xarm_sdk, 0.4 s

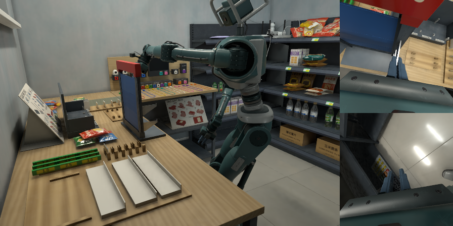R 260 -303 557, 52 -15 -84, -85 -15 -50, 17. L 625 11 1051, 43 36 -83, 65 -76 0, 2. Base. Camera 76 1333 1274, 23 -93 -28, -97 -23 -4
right.set_servo_cartesian([259.6, -303.4, 556.9, -149.0, -12.0, -87.2])
right.set_gripper_position(135)
left.set_servo_cartesian([624.6, 10.9, 1051.0, 179.9, -34.3, 40.4])
left.set_gripper_position(18)
base.move(0.0, 0.0, 0.0)

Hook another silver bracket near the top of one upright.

left.set_servo_cartesian([621.5, 9.0, 1047.0, 180.4, -34.8, 40.1])
left.set_gripper_position(3)
base.move(0.0, 0.1, 0.0)
